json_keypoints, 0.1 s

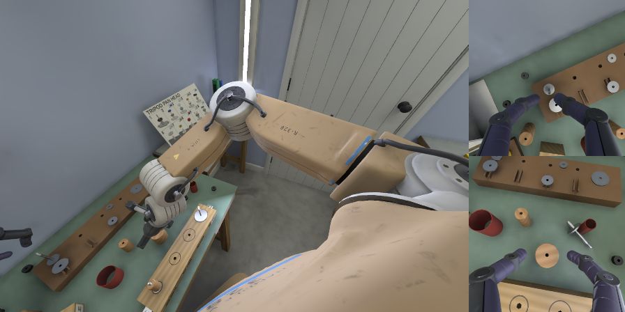R 409 39 93, 40 30 -87, 61 -79 0, 60, tips 0 -38 146, 0 38 147. L 535 338 150, 27 4 -96, 13 -99 0, 20, tips 0 18 146, 0 -18 147. Base. Camera 84 -47 615, 58 -44 -69, -60 -80 0
{"right": {"points": [362.0, 1.9, 197.1, 385.0, 70.2, 93.2, 433.7, 6.8, 93.1], "thumb": [0.0, -38.5, 145.9], "index": [0.0, 38.1, 146.7]}, "left": {"points": [502.6, 333.6, 265.2, 538.0, 318.4, 149.8, 532.8, 357.8, 149.9], "thumb": [0.0, 18.4, 146.4], "index": [0.0, -17.9, 146.9]}, "base": [0.0, 0.0, 0.000]}

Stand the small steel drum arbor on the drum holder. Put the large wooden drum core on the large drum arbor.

{"right": {"points": [361.8, 1.3, 182.6, 384.8, 69.8, 78.8, 433.8, 6.0, 78.7], "thumb": [0.0, -38.6, 145.9], "index": [0.0, 39.0, 146.6]}, "left": {"points": [502.4, 331.4, 253.0, 537.8, 316.1, 137.6, 532.6, 355.8, 137.6], "index": [0.0, -17.9, 147.0]}, "base": [0.1, 0.0, 0.000]}
